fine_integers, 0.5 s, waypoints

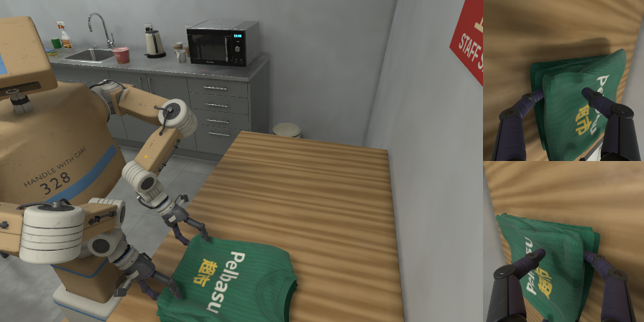R 394 -106 92, 59 1 -81, -81 -2 -59, 58, tips 0 -37 146, 0 37 147. L 388 92 92, 58 1 -81, 81 1 58, 59, tips 0 38 146, 0 -37 147. Base. Camera 756 -476 845, -28 78 -56, 95 32 -4
39364,-10642,9183,-18800,18362,-5969,5815,0,-3735,14575,0,3740,14696,38831,9198,9181,18521,18799,6054,5872,0,3795,14572,0,-3737,14707,0,0,0

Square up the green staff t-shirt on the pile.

36678,-10634,11021,-18852,18400,-5860,5830,0,-3801,14551,0,3795,14612,36195,9254,10999,18578,18823,5971,5837,0,3825,14531,0,-3761,14619,-9,-16,-2
